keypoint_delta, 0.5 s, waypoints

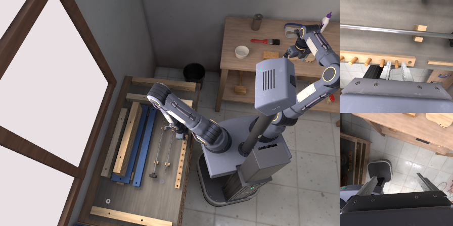R 601 1117 861, 0 100 0, 98 0 20, 110. L -33 1468 558, 21 98 -4, 19 0 98, 28. Base. Camera 1517, -8 89 45, 100 9 0

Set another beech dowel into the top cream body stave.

R500500500500500500500500500 L501498501494501472504501527 B500500500
